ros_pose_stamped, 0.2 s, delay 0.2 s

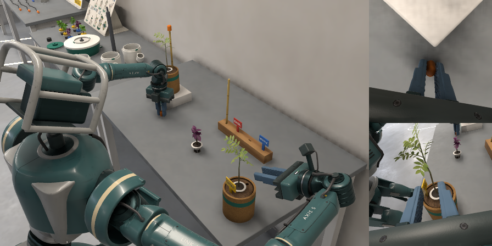R 379 -386 1001, 3 94 -33, 100 -5 -5, 24. L 616 258 817, -1 1 -100, 26 -97 -1, 14. Base. Camera -274 -747 1675, 59 58 -57, 67 -74 -5
right_pose: {position: {x: 0.3786, y: -0.3864, z: 1.0013}, orientation: {x: -0.603, y: -0.551, z: -0.404, w: 0.412}}
right_gripper: {position: 0.0244}
left_pose: {position: {x: 0.6158, y: 0.2575, z: 0.8171}, orientation: {x: -0.991, y: -0.131, z: 0.004, w: 0.003}}
left_gripper: {position: 0.0144}
base: {forward: 0.0000, left: 0.0000, turn_left: 0.000}

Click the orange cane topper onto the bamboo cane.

right_pose: {position: {x: 0.3785, y: -0.3865, z: 1.0013}, orientation: {x: -0.603, y: -0.551, z: -0.404, w: 0.412}}
left_pose: {position: {x: 0.6159, y: 0.2576, z: 0.8633}, orientation: {x: -0.991, y: -0.131, z: 0.004, w: 0.003}}
left_gripper: {position: 0.0002}
base: {forward: 0.0001, left: 0.0001, turn_left: 0.000}
